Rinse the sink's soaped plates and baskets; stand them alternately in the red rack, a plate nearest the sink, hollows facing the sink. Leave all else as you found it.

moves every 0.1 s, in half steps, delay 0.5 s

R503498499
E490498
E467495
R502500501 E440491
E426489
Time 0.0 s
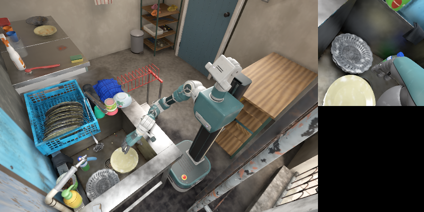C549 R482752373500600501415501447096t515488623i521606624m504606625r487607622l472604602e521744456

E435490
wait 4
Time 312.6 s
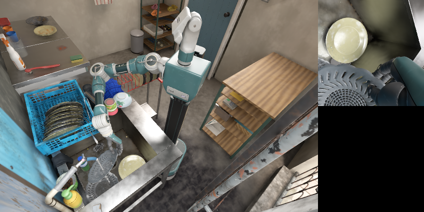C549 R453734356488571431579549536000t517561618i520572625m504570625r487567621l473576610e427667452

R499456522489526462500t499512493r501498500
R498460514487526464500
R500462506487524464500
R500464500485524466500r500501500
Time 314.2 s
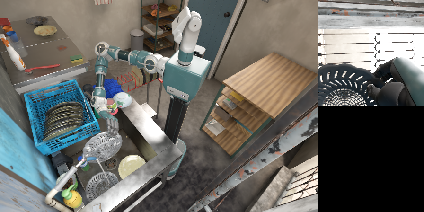C549 R452703364497540409583450475000t517561618i520572625m504570625r488568622l473576610e430649482

R503518480479532481500
R504510490488520488500
R504504496494510494500
hold
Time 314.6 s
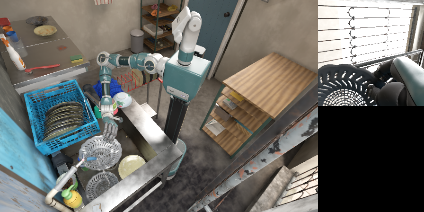C549 R451704356481525405562428469000t517561618i520572625m504570625r488567621l473576610e432663478

hold
hold
hold
hold
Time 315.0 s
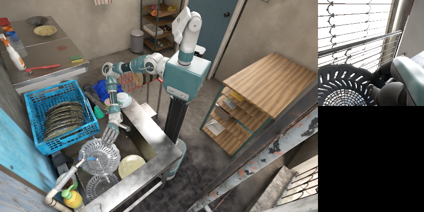C549 R450707352465516408546417468000t517561618i520572625m504570625r488567621l473576610e438680475

R504496500
hold
hold
Rt500513492m501493497r500499500
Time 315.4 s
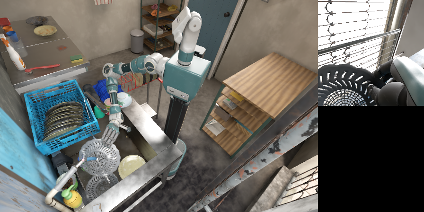C549 R450707352464516408545417468000t517561618i520572625m504570625r488567621l473576610e438681475

hold
hold
R500498502500500494500
R498498504502498488500
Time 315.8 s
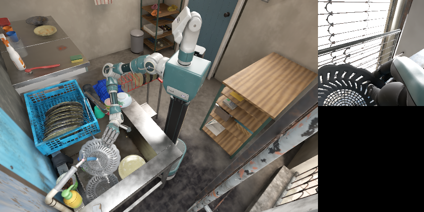C549 R451707352464516408545417468000t517561618i520572625m504570625r488567621l473576610e438681475

R500500504503498480500
R504500504505500478500
R514500502506500482500
R522500499
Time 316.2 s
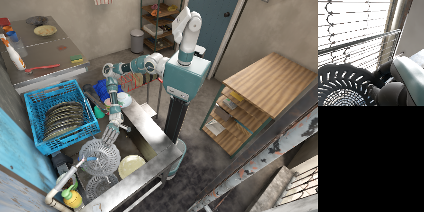C549 R451707352464516408545417468000t517561618i520572625m504570625r488567621l473576610e438681475

R524500497500500496500
R518498498r500500501
R508498500
R496498502
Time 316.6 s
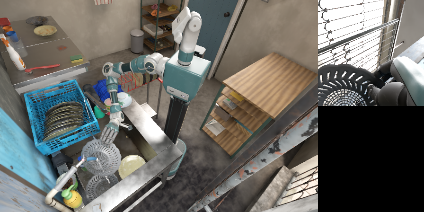C549 R450707352467522408535413466000t517561618i520572625m504570625r488567621l473576610e438680476

R484500504r500501500
R476498505
R474498505
R476498505
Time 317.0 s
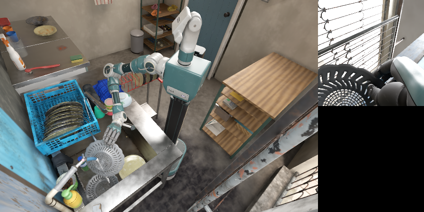C549 R454707352469525408531411465000t517561618i520572625m504570625r488568622l473576610e439682476

R482498504r500499499
R488498502
hold
Rr500498499
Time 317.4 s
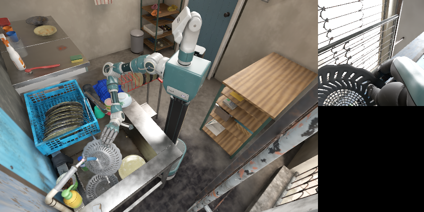C549 R450707353469525408531411465000t517561618i520572625m504570625r488568622l473576610e438680476

R506500500
R510498502500498502500
R518492506502494502500
R524484515504488504500
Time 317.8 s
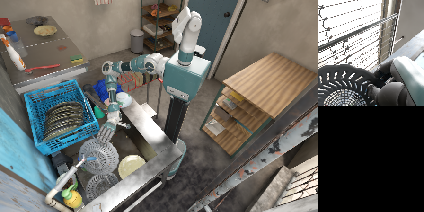C549 R446707353469525408531411465000t517561618i520572625m504570625r488568621l473576610e437678476

R533470537506474508500
R540458559508460514500
R542456581510452518500
R543460599511448520500
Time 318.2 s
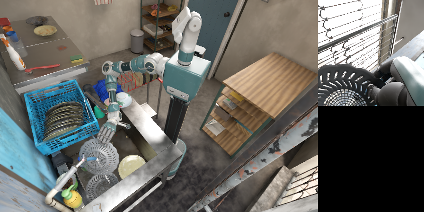C549 R447707353469525408532412465000t517561618i520572625m504570625r488567621l473576610e437678476

R539470613511448520500
R535480621511448520500t500514491i501485496r500499500
R531490629510448518500
R528496633510450516500
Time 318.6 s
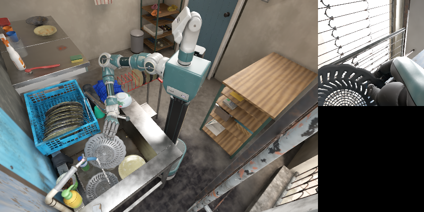C549 R454701362487528405544416469000t517561618i520572625m504570625r488567621l473576610e434666480

R522500635508452516500
R518502636508452514500
R516504638510454512500e514444498
R512506638510456512500e512452494
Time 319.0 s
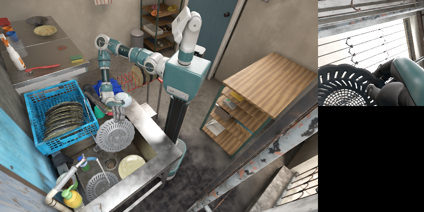C549 R463696385516536408564426482000t517561618i521572625m504570625r487567621l473577610e431638486

R510504638508456510500
R506504638510458510500
R504502636510460508500
R500502638510460508500
